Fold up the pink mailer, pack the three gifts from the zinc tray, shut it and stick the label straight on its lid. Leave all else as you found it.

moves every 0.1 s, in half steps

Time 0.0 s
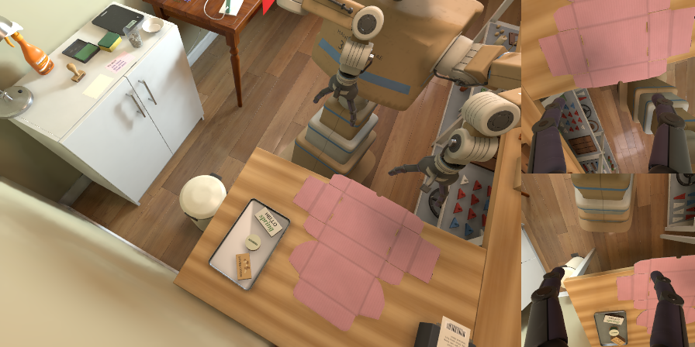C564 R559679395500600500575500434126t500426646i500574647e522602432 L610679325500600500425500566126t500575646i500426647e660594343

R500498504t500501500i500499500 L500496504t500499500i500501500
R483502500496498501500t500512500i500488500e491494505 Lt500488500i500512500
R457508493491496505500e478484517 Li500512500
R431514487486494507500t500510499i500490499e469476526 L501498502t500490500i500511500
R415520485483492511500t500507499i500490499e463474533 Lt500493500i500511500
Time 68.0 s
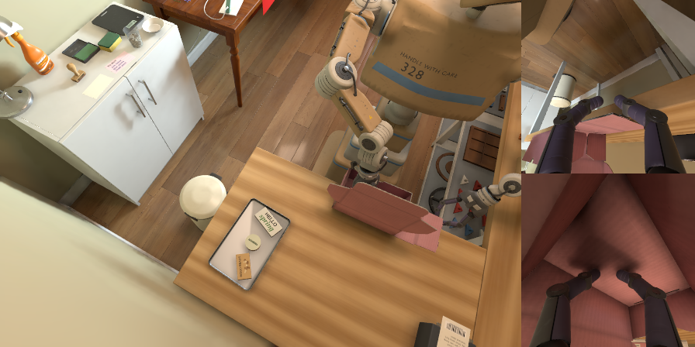C564 R589731333510594467595500531023t500480646i500520646e551641394 L661739319448583479539502408017t500518646i500484646e745650336

Ri500510502 L470498505497502499500
Rt500487503 L479472501496506500500
Rt500486503 L487454500491514499500
L494442500489520498500
Rt500487503i500508503 L491436499485526499500
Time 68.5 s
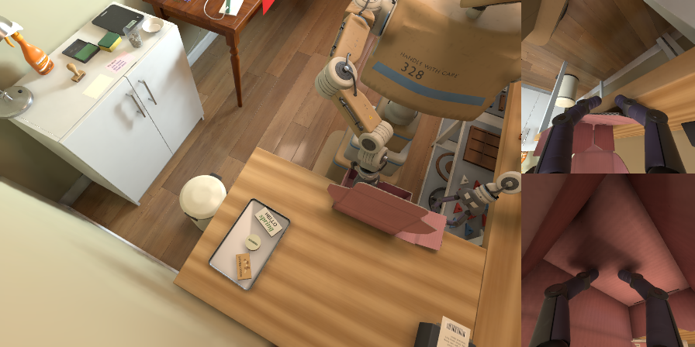C564 R589731332510594467595500531029t500477646i500523646e551641394 L656732320446582479530496405019t500518646i500482647e743648334

L487436499483532500500
L480438497482536503500t500502500i500498500
L471442496483534506500t500503500
Rt500490503 L464448494488524513500t500504500i500497500
L457452495494514519500i500498499
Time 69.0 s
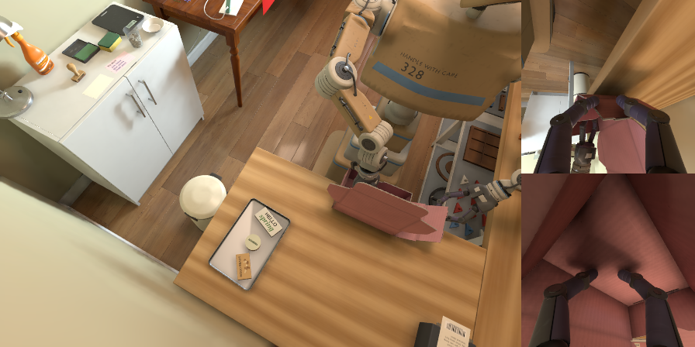C564 R589731332511594467595500531029t500477646i500522647e551641394 L651718319439577484504482402025t500520646i500479647e745643335

Rt500491502i500507502 L453456494501504521500t500504500i500496499e496494495
L453460494508492522500e489498493
Rt500492502 L452462492517480523500t500504500i500494500
L452464492526468522500i500495500
Rt500493502 L451474501531460520500t500504500i500493500
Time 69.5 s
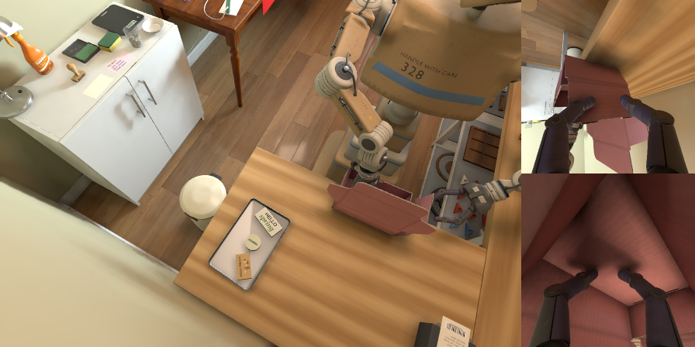C564 R589731332511594467595500531029t500477646i500522647e551641394 L638707316425564484513491401036t500526646i500474646e742643333

Ri500506502 L449492513534456517500i500494500
Rt500494502 L449508519535454513500t500505500i500492500
L452524520534456506500
Rt500495502 L458534518531458497500
L461540517526458488500e401502471
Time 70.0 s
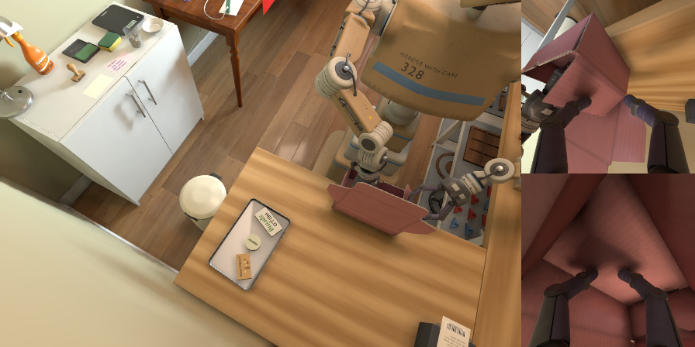C564 R589731332511594467595500531029t500477646i500522647e551641394 L624709319429564472554526420048t500532646i500467646e727648327

L467544515518460478500i500497501
Rt500495502i500505502 L471548509511460468500
Rt500495502 L479546501504464466500t500497499i500502500
Ri500504502 L485542499501468470500t500489498i500515498
Rt500495502 L492538496497474475500t500482495i500527493
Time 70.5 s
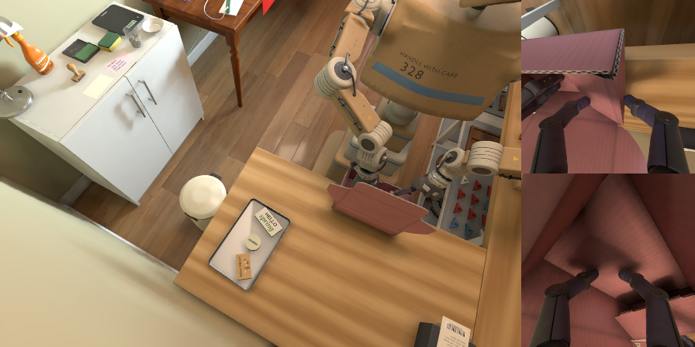C564 R589731332511594467595500531029t500478646i500523647e551641394 L617722321457581460582518446046t500530646i500467646e693647324

Ri500503502 L498534494497480482500t500485496i500521495
Rt500496502 L499526498498486488500t500482495i500518495
Ri500503502 L498514501t500483496i500512498
Li500508499
Lt500490498i500500501
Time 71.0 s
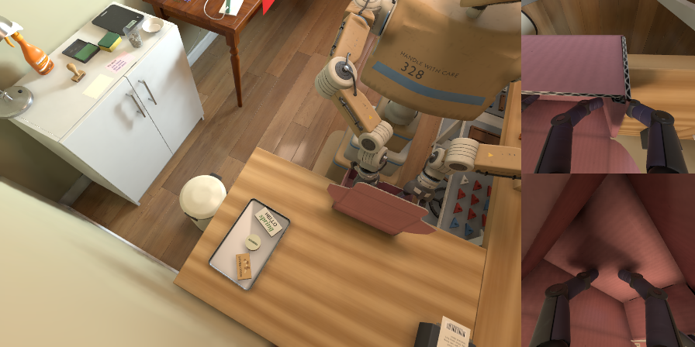C564 R589731332511594467595500531028t500477647i500523647e551641394 L618727319469583454589509455018t500522644i500487643e683648327

Rt500497501i500503502 Lt500494499i500495502
Ri500502502 Lt500497500i500498501
L496506501501502497500t500499499i500502499
L499506498499502496500t500502501i500496502
Rt500498501 L502506495498500494500t500497500i500500502
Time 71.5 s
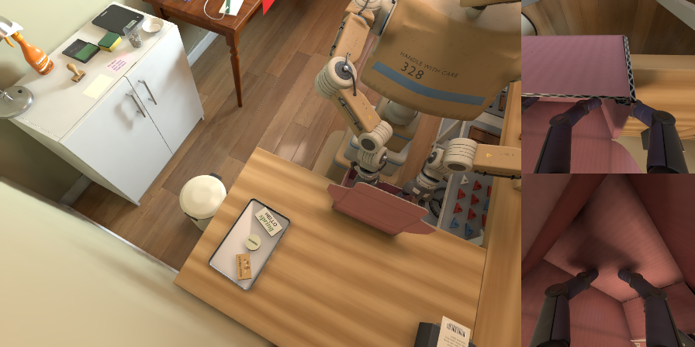C564 R589731332511594467595500531028t500477646i500522647e551641394 L618727319469583454589508455025t500525645i500483643e682649327

L505504496t500491498i500506499
Ri500501501 L507500495t500487496i500517494
R500512504 L509500495t500495499i500508498
R502508506 L509498496t500504501i500497501
R504504505 L509498496t500505501
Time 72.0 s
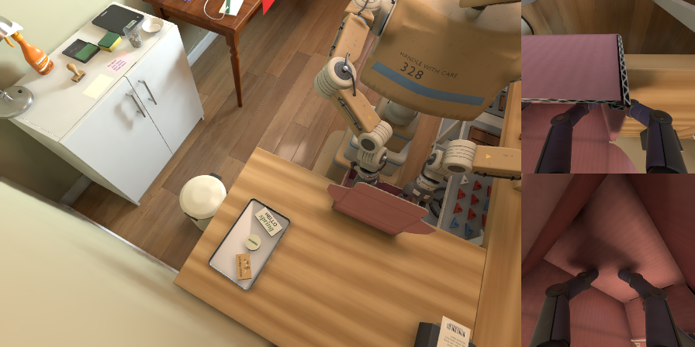C564 R589731332511594467595500531028t500478646i500523647e551641394 L619728318471584454589506455021t500520645i500483645e683649327

Ri500501501 Li500498500
Rt500499500 L504498500t500501500
Lt500499500
Lt500497501i500499501
Rt500501500i500502500 Lt500497501i500499501
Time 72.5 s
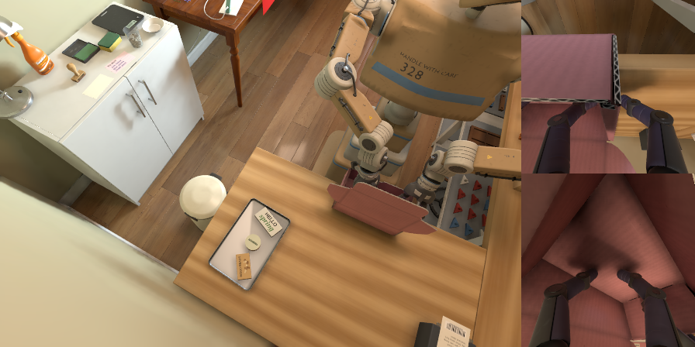C564 R589731332511594467595500531028t500476647i500521647e551640394 L620728318471584454589506455030t500523646i500477646e683649327

Lt500496501
Lt500495500
Lt500494500
Rt500501499 Lt500494500
Lt500495500
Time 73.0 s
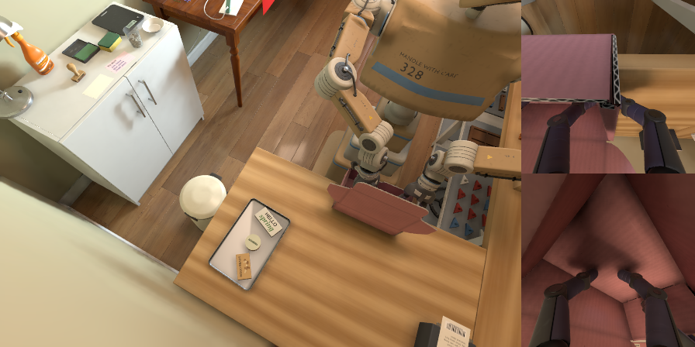C564 R589731332511594467595500531028t500477646i500522647e551640394 L620728318471584454589506455024t500516647i500475647e683648327

Rt500502499 Lt500494497i500510497
Rt500502500 Lt500483492i500528489
Lt500474485i500542478
Lt500471483i500543475
Lt500470482
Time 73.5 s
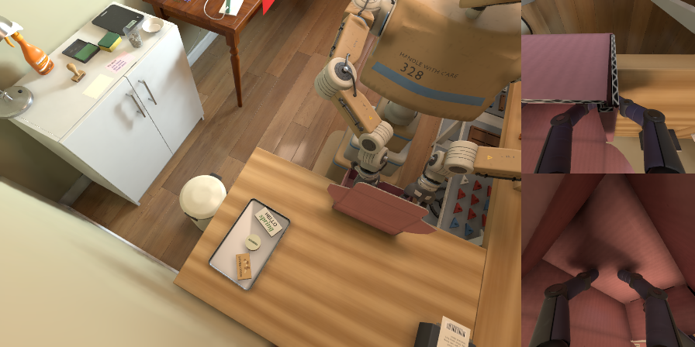C564 R589731332511594467595500531027t500478646i500522646e551641394 L620729317472584453589505455010t500512645i500485644e683649327

Li500538478
Lt500475485i500528484
Li500528483
B502499502
B506495505
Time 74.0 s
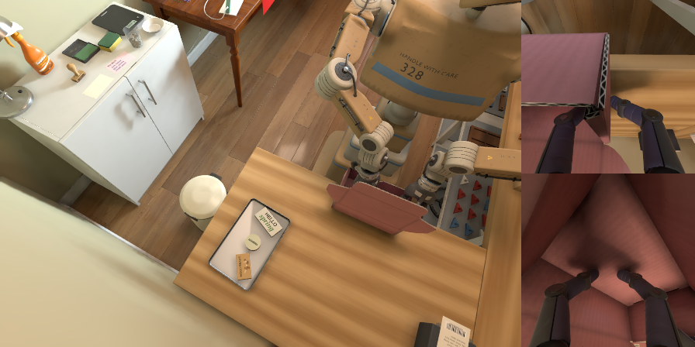C564 R589731332511594467595500531026t500478646i500521646e551641394 L620729317472584453589505456003t500508643i500489643e683649326

Rt500501501 B513490510
B521485516
B527480521
Rt500498501 B532476525
Ri500500501 B537473528
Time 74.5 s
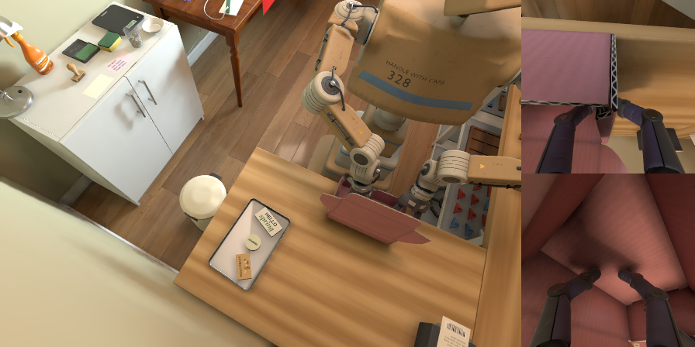C564 R581731320513594468592500538025t500481646i500523647e540641381 L613729308475584451592505462003t500508643i500489643e677649323

Rt500496501 B540471530
B541470532
Rt500496501 B542470532
Rt500496501 B540471531
Rt500496501i500499501 B539472530
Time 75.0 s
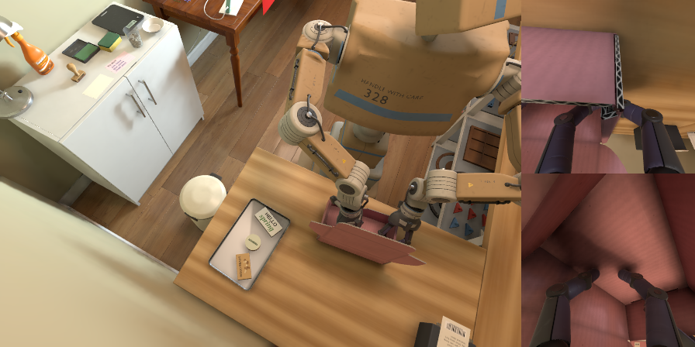C564 R571731301517594470587499549027t500479646i500523647e523640356 L604729292481584449596505473003t500508643i500489643e666649314

B535475527
Rt500496501 B531478523
B524482518
Ri500499500 B518486514
B510492508
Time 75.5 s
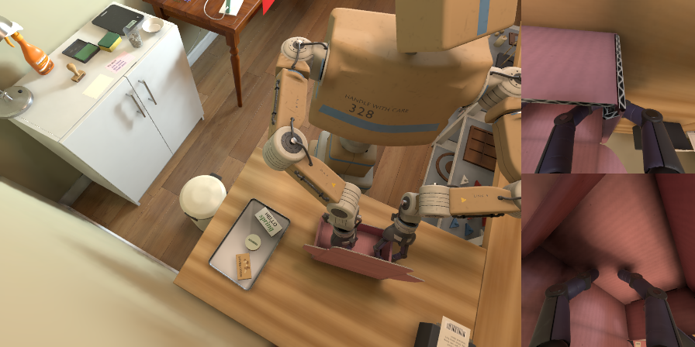C564 R566731288520594472583499555027t500478646i500522647e513640337 L599729281485584448598505480003t500508643i500489643e658649307

Rt500497500i500499500
hold
hold
hold
R496498495500498500500 L496498500500498500500
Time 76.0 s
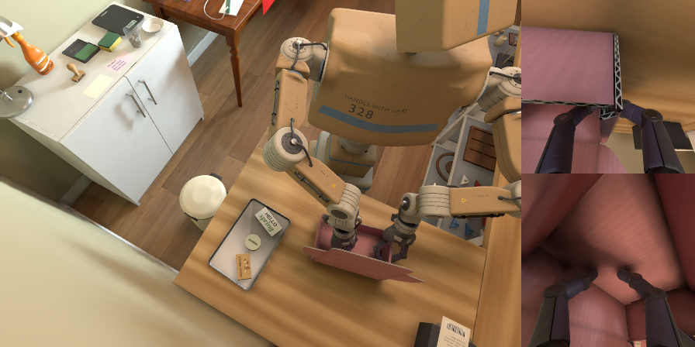C564 R566731288520594472583499556028t500477646i500521647e513641336 L599729281485584447598505481003t500508643i500489643e658649307

R493498492500496500500t500499501 L493496498500496500500
R489498487500492500500t500500501 L490496497500492500500
R485498484500492500500t500501500 L489496493500490500500
R488498485500492500500t500501500 L490496495500492500500
R491500488t500501500 L492496496500494500500t500481489i500523489
